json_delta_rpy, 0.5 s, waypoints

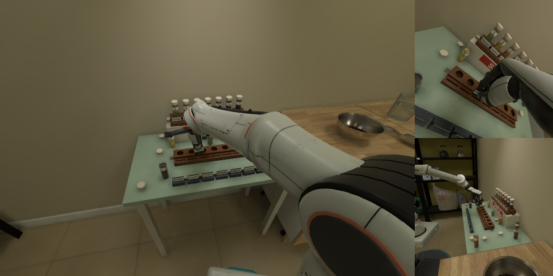R 582 284 112, 9 -8 -99, 95 32 6, 0, tips 21 57 177, 34 76 178, 8 77 178, -14 60 80, -31 60 72. Base. Head 7 38. Camera 26 168 614, 78 10 -62, 13 -99 0

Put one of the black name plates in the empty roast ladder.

{"arm": {"position": {"x": 6.6, "y": 37.0, "z": -30.3}, "rotation": {"roll": 0.2, "pitch": -0.5, "yaw": 0.0}, "thumb": {"thumb_x": 2.3, "thumb_y": 20.3, "thumb_z": -7.2}, "index": {"index_x": -2.5, "index_y": -10.6, "index_z": -3.9}, "middle": {"middle_x": -0.6, "middle_y": -9.8, "middle_z": -4.9}, "ring": {"ring_x": -0.2, "ring_y": 0.3, "ring_z": -0.2}, "little": {"little_x": 0.9, "little_y": -0.5, "little_z": 0.4}}, "base": {"forward": 0.0, "left": -0.1, "turn_left": 0.0}}
